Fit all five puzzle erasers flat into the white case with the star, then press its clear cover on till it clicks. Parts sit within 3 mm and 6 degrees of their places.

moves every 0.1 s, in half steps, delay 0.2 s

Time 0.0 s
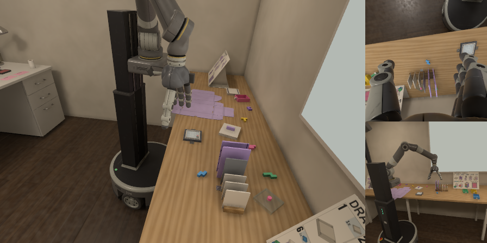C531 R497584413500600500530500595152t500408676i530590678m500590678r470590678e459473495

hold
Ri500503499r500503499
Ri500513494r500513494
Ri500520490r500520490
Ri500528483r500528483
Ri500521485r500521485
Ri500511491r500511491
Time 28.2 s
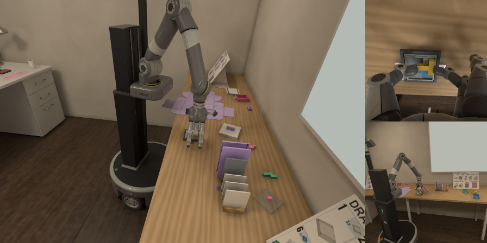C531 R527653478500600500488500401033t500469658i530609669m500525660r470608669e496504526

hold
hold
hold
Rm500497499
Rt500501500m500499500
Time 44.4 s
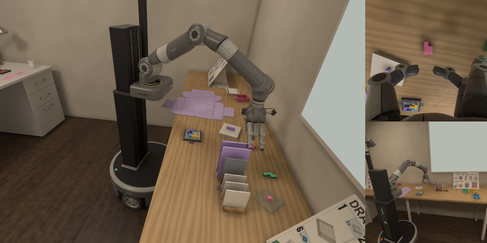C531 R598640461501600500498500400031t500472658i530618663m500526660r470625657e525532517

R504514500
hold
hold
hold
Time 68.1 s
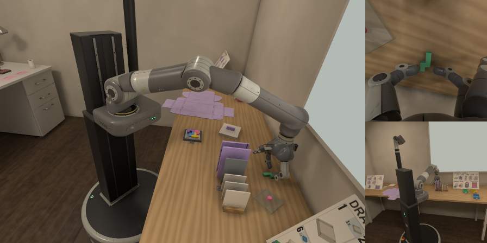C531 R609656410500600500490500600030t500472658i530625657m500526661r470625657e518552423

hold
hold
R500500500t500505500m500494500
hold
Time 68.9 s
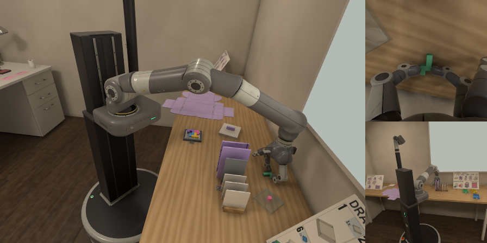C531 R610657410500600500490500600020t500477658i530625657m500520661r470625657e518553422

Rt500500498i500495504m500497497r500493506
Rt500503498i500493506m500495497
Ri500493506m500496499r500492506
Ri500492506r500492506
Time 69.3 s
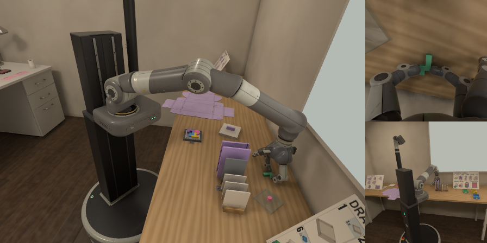C531 R610657410500600500490500600020t500475658i530621659m500518660r470621660e518553423

Ri500493505r500492505
Ri500494504r500493505
Ri500495503
R500494500
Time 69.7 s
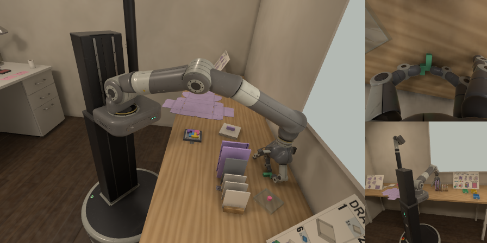C531 R610657410500600500490500600019t500476658i530613666m500519661r470611667e518553422

R500480500
R498458503
R495436507500496500500
R482422519502488501500
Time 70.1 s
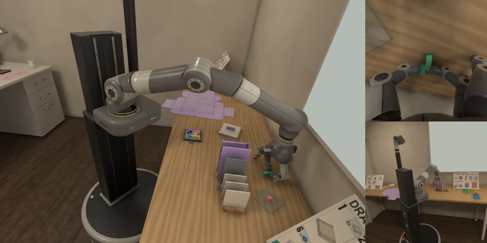C531 R610654410500600500490500600019t500476658i530608669m500519661r470609669e518552423

R456416537502480501500e455420498
R431428552500472500500
R412452562500466500500
R404478569500462503500
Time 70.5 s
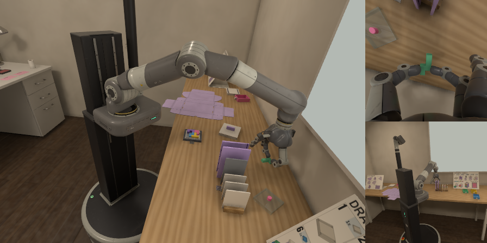C531 R603638416501600500479500598019t500476658i530608669m500519661r470608669e511539423

R401492570500460503500
R401498570502458501500
R401500570502456501500
R405502572500454503500
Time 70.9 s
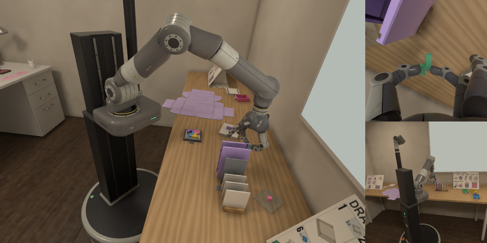C531 R579633433501600500447501585019t500476658i530608669m500519661r470608669e492516425

R406504573500454503500
R406508573502456501500
R406510573502456501500
R408512577500456503500
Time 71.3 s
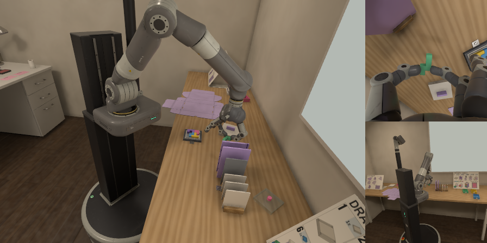C531 R561633447501600499424501565019t500476658i530608669m500519661r470608669e484508429

R410514578500458503500
R410516578502462501500
R409516575502466501500
R416520570500470503500
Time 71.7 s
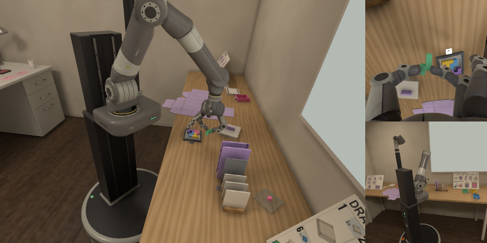C531 R541637465501600499407501537019t500476658i530608669m500519661r470608669e475501435

R429526562500474503500
R445532547502482501500
R461538531502492501500
R477538518502496501500
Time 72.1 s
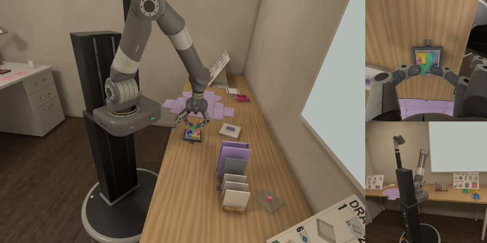C531 R524642480500600499401501515019t500476658i530608669m500519661r470608669e471497442

R490530507
R496518502502500501500
R500506500
hold
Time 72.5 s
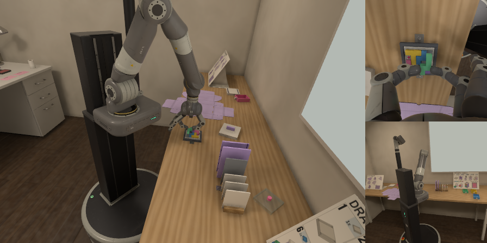C531 R519649483500600500401500513019t500476658i530608669m500519661r470608669e477500444

hold
hold
R498504499
R498506496
R500504497
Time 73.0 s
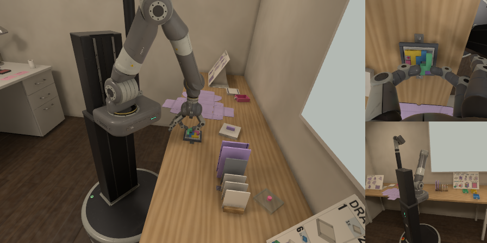C531 R519650483500600500401500513019t500476658i530608669m500519661r470608669e478500443

hold
hold
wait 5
R497502500
hold
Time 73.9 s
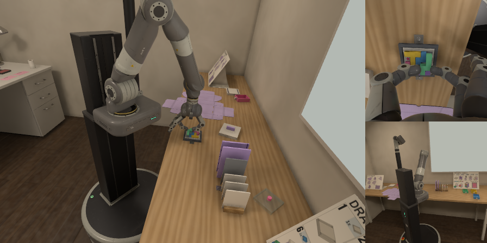C531 R519650483500600500401500513019t500476658i530608669m500519661r470608669e478500443

R499502502
R500502500
R500504500
R500506500
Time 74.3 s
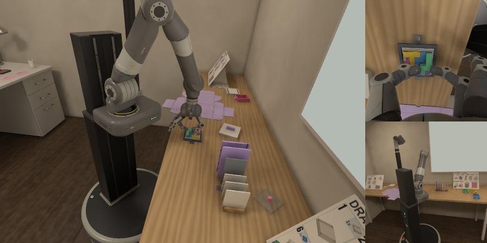C531 R519651483500600500401500513019t500476658i530608669m500519661r470608669e479500443

R500508500
R500508500
R500508500
R500506500
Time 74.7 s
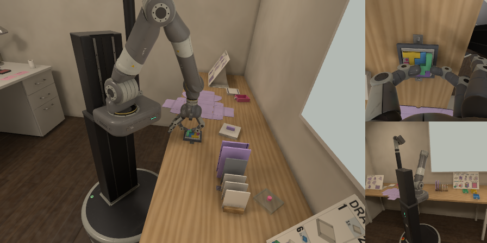C531 R519652483500600500401500513019t500476658i530608669m500519661r470608669e480501443

R500504500
hold
hold
hold
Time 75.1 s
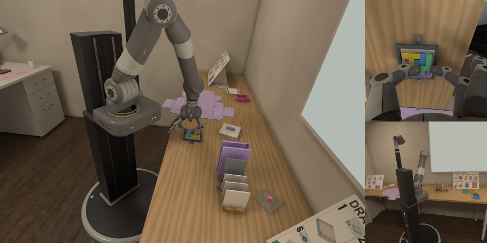C531 R519654483500600500401500513019t500476658i530608669m500519661r470608669e481502444

Rt500501499m500497499
Rt500501500m500499500
Rt500498500m500502500
Rt500497500m500503500
Ri500501499m500504500r500501499
Rt500499500i500508494r500508494
Ri500511492m500502499r500512491
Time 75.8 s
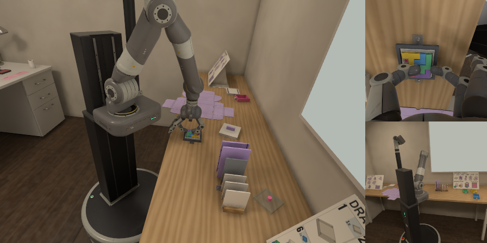C531 R519654483500600500401500513022t500475658i530608669m500520661r470608669e481502444

Rt500501500i500510493r500512491
Ri500507495r500509493
Ri500506496
Ri500505496r500503498
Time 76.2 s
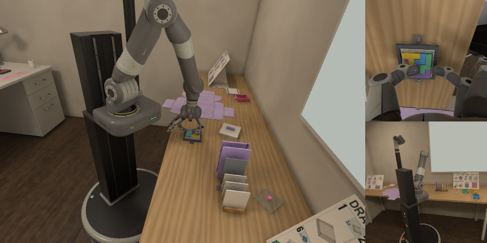C531 R519654483500600500401500513026t500474658i530618662m500523660r470619662e481502444

hold
Rr500501499
R500496497t500498500m500502500
R502488494
R514488483500502500500t500498500m500502500
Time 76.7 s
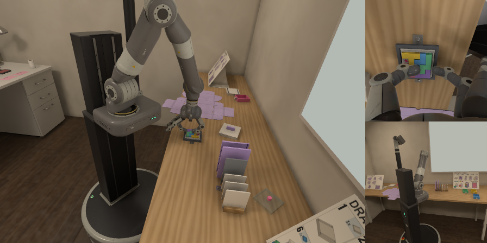C531 R519654483500600500401500513025t500475658i530624657m500523660r470624657e481502444

R534494466500508500500
R559492449500516500500
R577480437500524500500
R589468431500530500500
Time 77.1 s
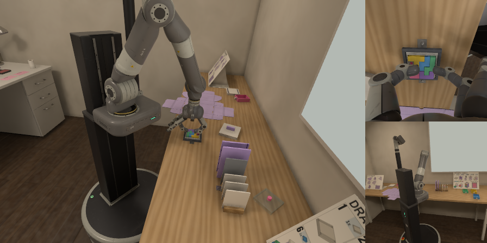C531 R524651477500600500401500517029t500473658i530625657m500525660r470625657e480502439

R591464430500536500500
R591466430498538499500
R590466432498540499500
R590466429498542499500
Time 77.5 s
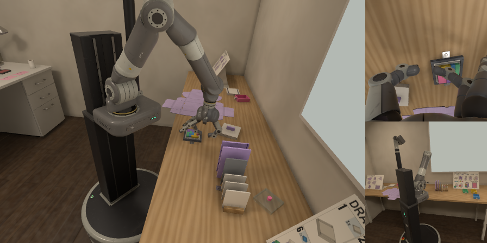C531 R544644462500600501409499541029t500473658i530625657m500525660r470625657e481505432

R587468427498544499500
R582470423498544499500
R580470419498544499500
R579470416498544499500
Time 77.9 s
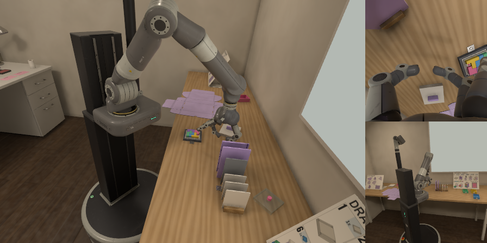C531 R563637445500600500427499568030t500473658i530625657m500525660r470625657e486510427

R576472414500544500500
R573474412498542499500
R571476408498540499500
R566482404498538499500
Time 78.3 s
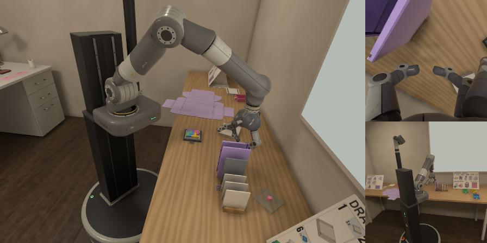C531 R578631429499600501451499587030t500473658i530625657m500525660r470625657e491516424

R560492398498536499500
R548508392500534497500
R532526390500528497500
R513542399498520499500
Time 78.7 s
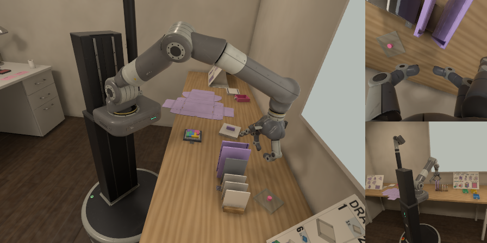C531 R592627407499600501479499598030t500473658i530625657m500525660r470625657e500527420

R499550416
R490550434
R487542449
R488532465
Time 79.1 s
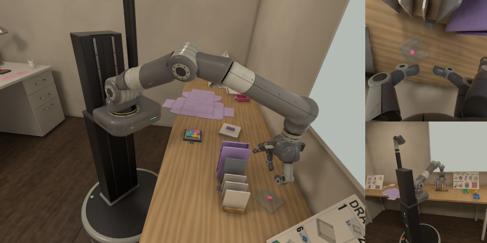C531 R596636385499600501494499600030t500473658i530625657m500525660r470625657e506540413

R492522477
R496512488
hold
hold
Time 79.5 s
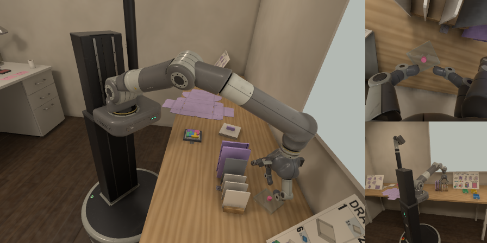C531 R593643377500600501494499600030t500473658i530625657m500525660r470625657e505544409

hold
R500516500
R501534498
R500546500
R500544500
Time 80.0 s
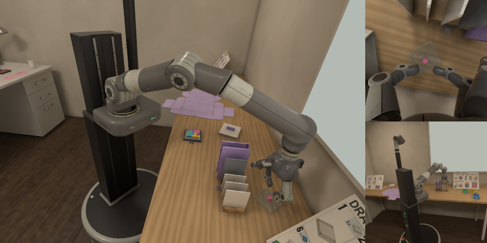C531 R593645376500600500494500600030t500473658i530625657m500525660r470625657e505545408

R498532499
R498520499
hold
hold
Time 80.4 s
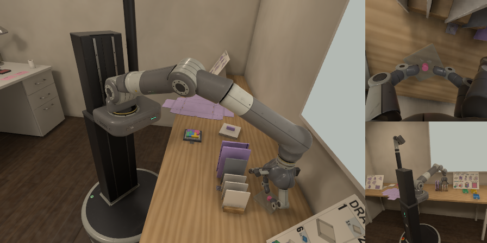C531 R593654376500600500494500600030t500473658i530625657m500525660r470625657e507550407

hold
R500500500t500506500m500495500
hold
Rm500495500
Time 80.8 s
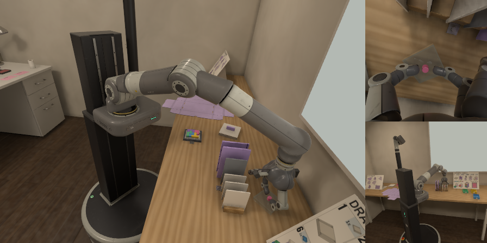C531 R593655376500600500494500600029t500473658i530625657m500525660r470625657e507550407

Rt500503500m500495500
Rt500502500m500495500
Rt500503500m500495500
Rt500504500m500495500
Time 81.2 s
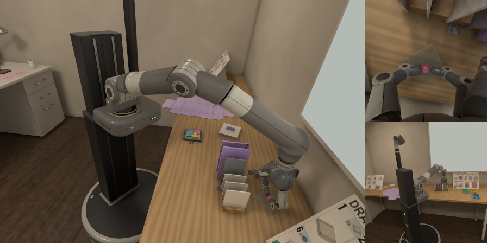C531 R593655376500600500494500600016t500479658i530625657m500518660r470625657e507550407

Rt500499500m500498500
Rt500500498i500498502m500497498r500498502
Rt500501498i500493506m500496497r500493506
Rt500503498i500493506m500496498r500493506
Ri500492506r500492506
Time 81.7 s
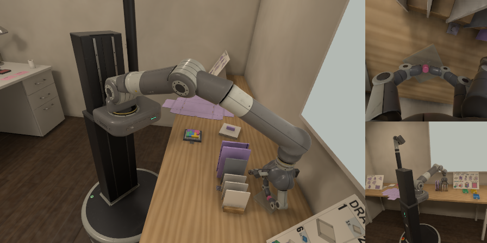C531 R593655376500600500494500600013t500479658i530624657m500516660r470625657e507550407

Ri500492506r500492506
Ri500492506r500492506
Ri500492505r500492505
R500494500
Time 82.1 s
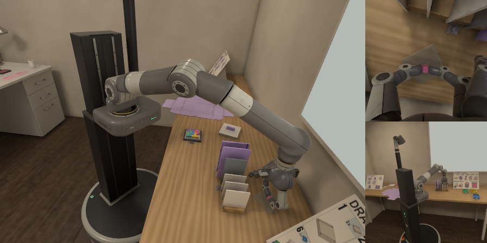C531 R593655376500600500494500600012t500480658i530615665m500515660r470615664e507550407

R502482501r500496502
R501464508i500498501r500498502
R503442520
R507420532
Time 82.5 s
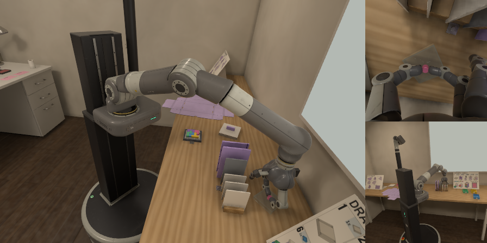C531 R593654376500600500494500600012t500480658i530607670m500515660r470607670e507549407

R510402541
R510392549i500499501r500501499
R510388551
R504390560
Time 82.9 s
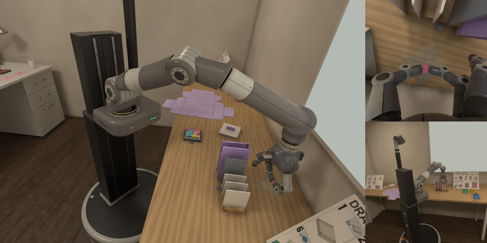C531 R595637382500600500494500600012t500480658i530606670m500515660r470606671e505540412

R494396567500498500500r500499500
R476412579500494500500
R459432589500486503500e451432531
R443458594500480503500
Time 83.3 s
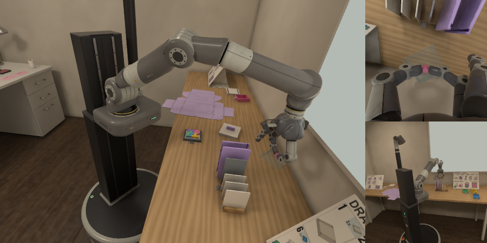C531 R596613395501600500493500600012t500480658i530605671m500515660r470607670e501527420

R430482595502476501500
R422500596502474501500
R421510594502472501500
R421520594502470501500
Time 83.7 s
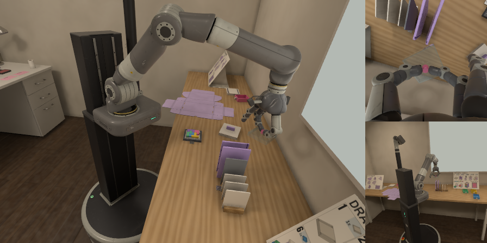C531 R584603416500600500479501598012t500480658i530605671m500515660r470605671e488511428

R422530589502470501500
R423540588502470501500
R426550583500470503500
R429560579500468503500
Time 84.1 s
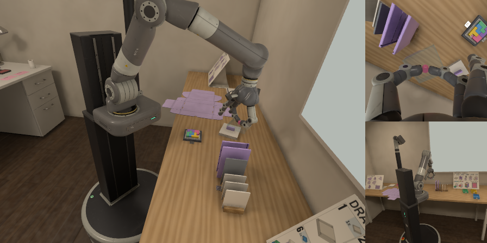C531 R567607437501600499458501591012t500480658i530605671m500515660r470605671e475500436

R434568576502470501500
R436574572502472501500
R436576572502472501500
R436576572503474500500
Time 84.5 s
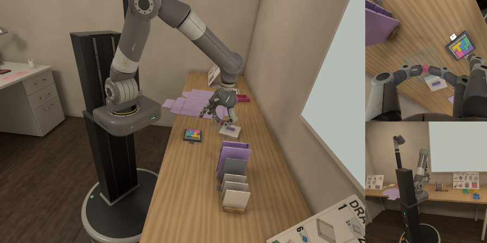C531 R551620455500600499438501578012t500480658i530605671m500515660r470605671e470497442

R436576570501478498500
R439570565500484500500
R447562561502490501500
R452540547502494501500
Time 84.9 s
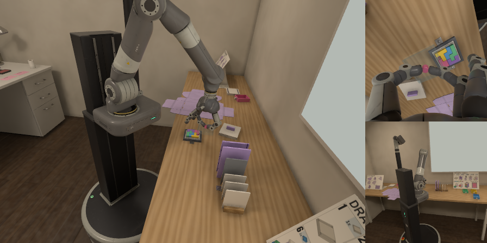C531 R537638471500600500423501564012t500480658i530605671m500515660r470605671e474498444

R456510528
R466498513
R482508504
R496512502
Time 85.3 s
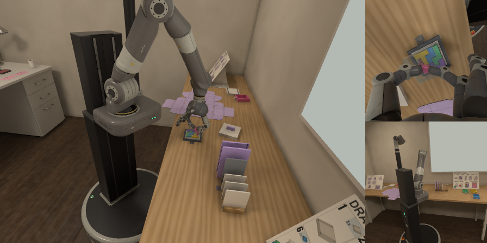C531 R526647482500600500420500560012t500480658i530605671m500515660r470605671e477498448

hold
hold
hold
hold
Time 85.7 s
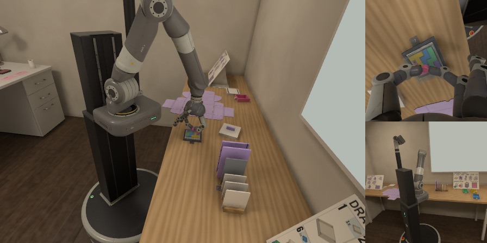C531 R524648483500600500420500560012t500480658i530605671m500515660r470605671e477498449

R500502500
R498504499
R498508499
R500512500
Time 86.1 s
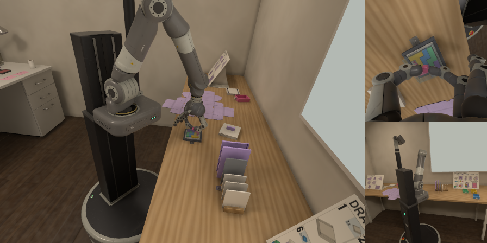C531 R524648483500600500420500560012t500480658i530605671m500515660r470605671e478499449

R500512500
R500510500
R499510502
R500510500
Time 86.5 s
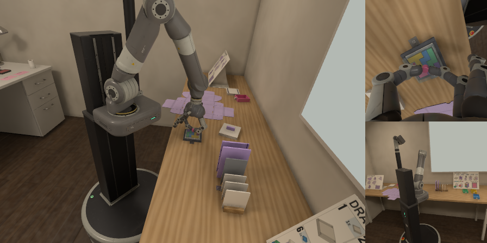C531 R524651483500600500420500560012t500480658i530605671m500515660r470605671e480500449

R500508500t500502500m500496498
R500506500
hold
hold
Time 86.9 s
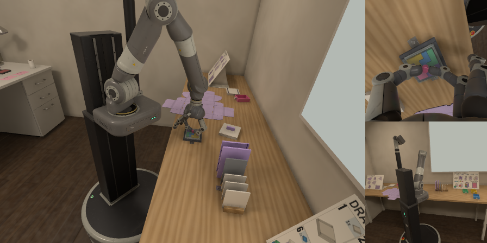C531 R524653483500600500420500560012t500480658i530605671m500515660r470605671e482501449

R498510499
R498518499
R497522500500500500500
R497526500
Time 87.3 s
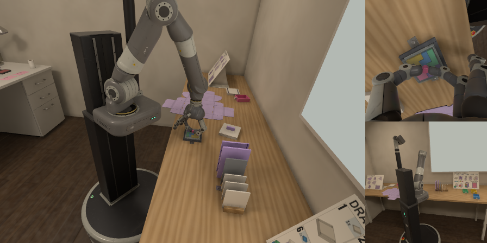C531 R524653483500600500420500560011t500480657i530605671m500514658r470605671e482501449

R497528500
R497530500
hold
hold
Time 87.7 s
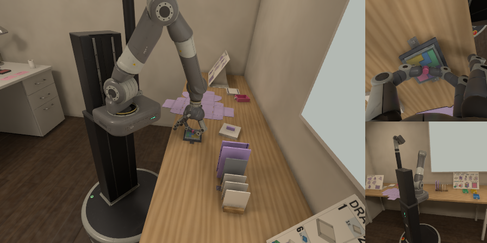C531 R524654482502600500420501560012t500480655i530605671m500515656r470605671e483501450

hold
R497516500
R497506500
R497496500
R497490500
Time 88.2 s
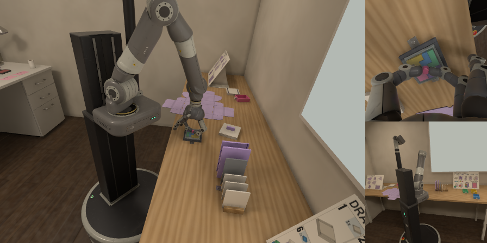C531 R524654483501600500420501560012t500480655i530605671m500515657r470605671e483501450

R498490499
R500490500t500503498
hold
R500496500
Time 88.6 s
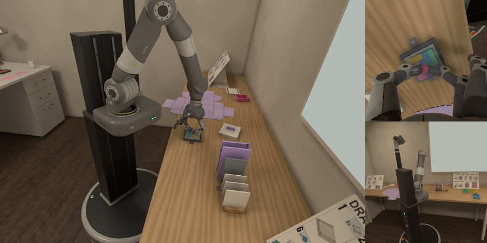C531 R524652482500600500420500560012t500479658i530605671m500515660r470605671e481500449

hold
hold
hold
R500504500
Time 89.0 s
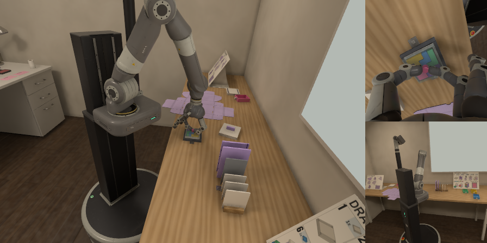C531 R524651483500600500420500560012t500480658i530605671m500515660r470605671e480500449

R500506500
R500506500
R500504500
R500502500
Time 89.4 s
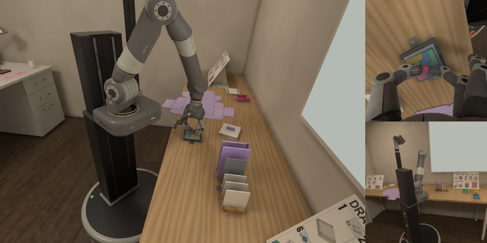C531 R524652483500600500420500560012t500480658i530605671m500515660r470605671e481500449

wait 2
Rt500502499
Rt500501500m500499500
Rt500499500m500501500
Rt500498500m500502500
Rt500496500m500504500
